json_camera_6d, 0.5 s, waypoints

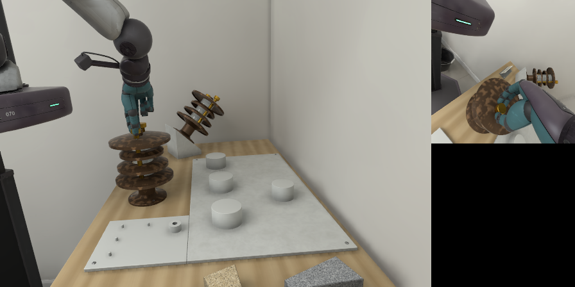R -205 -38 738, 5 96 28, -32 -25 91, 18, tips 16 30 124, 24 62 125, 7 64 125, -10 40 61, -21 39 55. Base. Camera 1197, -5 -96 -28
{"arm": {"position": [-0.205, -0.038, 0.738], "rotation": [-0.948, 0.136, -0.289, -0.315, -0.255, 0.914], "gripper": 0.018, "thumb": [0.016, 0.030, 0.124], "index": [0.024, 0.062, 0.125], "middle": [0.007, 0.064, 0.125], "ring": [-0.010, 0.040, 0.061], "little": [-0.021, 0.039, 0.055]}, "base": [0.000, 0.000, 0.000]}

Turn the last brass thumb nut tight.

{"arm": {"position": [-0.206, -0.039, 0.739], "rotation": [-0.695, -0.166, 0.699, 0.717, -0.235, 0.657], "gripper": 0.003, "thumb": [0.017, 0.046, 0.119], "index": [0.023, 0.057, 0.124], "middle": [0.006, 0.056, 0.123], "ring": [-0.010, 0.041, 0.058], "little": [-0.021, 0.040, 0.052]}, "base": [0.000, 0.000, 0.000]}
